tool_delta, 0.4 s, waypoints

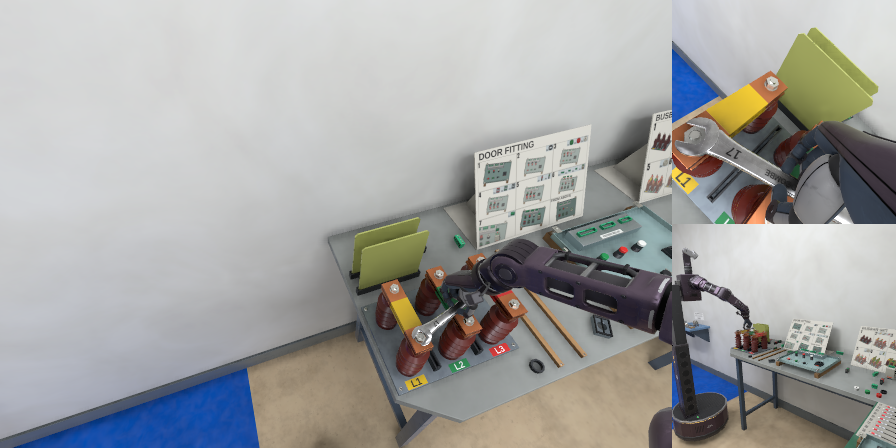R 249 636 315, 6 94 -35, -43 34 84, 5, tips 13 26 91, 15 50 90, 5 38 53, -9 36 48, -18 32 46. Base. Head -9 49. Camera 821, 0 75 66, 100 0 0

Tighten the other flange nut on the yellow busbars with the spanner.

R499489504499503510495t502508495i501492497m500500501r500500500l501500500 B500500500
